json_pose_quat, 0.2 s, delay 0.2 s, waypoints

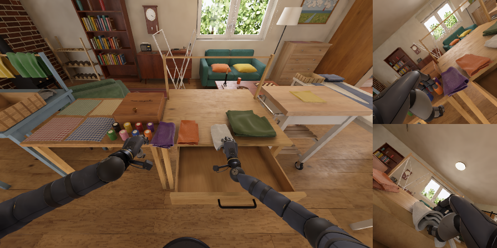R 651 -236 817, 82 0 -57, 57 0 82, 18, tips 15 29 124, 21 62 125, 4 61 126, -12 59 122, -27 63 109. L 502 198 956, 42 -4 -91, -90 6 -43, 42, tips 15 -18 124, 21 -75 126, 4 -75 125, -13 -76 122, -28 -78 109. Base. Head 0 41. Camera 134 0 1437, 75 0 -66, 0 -100 0
{"right": {"position": [0.651, -0.236, 0.817], "rotation": [0.328, 0.625, 0.628, 0.327], "gripper": 0.018, "thumb": [0.015, 0.029, 0.124], "index": [0.021, 0.062, 0.125], "middle": [0.004, 0.061, 0.126], "ring": [-0.012, 0.059, 0.122], "little": [-0.027, 0.063, 0.109]}, "left": {"position": [0.502, 0.198, 0.956], "rotation": [0.146, -0.666, 0.713, -0.161], "gripper": 0.042, "thumb": [0.015, -0.018, 0.124], "index": [0.021, -0.075, 0.126], "middle": [0.004, -0.075, 0.125], "ring": [-0.013, -0.076, 0.122], "little": [-0.028, -0.078, 0.109]}, "base": [0.000, 0.000, 0.000], "head": [0.000, 0.722]}

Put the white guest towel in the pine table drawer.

{"right": {"position": [0.649, -0.237, 0.816], "gripper": 0.000, "thumb": [0.015, 0.036, 0.125], "index": [0.021, 0.055, 0.126], "middle": [0.004, 0.052, 0.125], "ring": [-0.012, 0.049, 0.121], "little": [-0.027, 0.055, 0.109]}, "left": {"position": [0.502, 0.198, 0.955], "rotation": [0.145, -0.662, 0.717, -0.159], "gripper": 0.043, "index": [0.021, -0.076, 0.125]}}
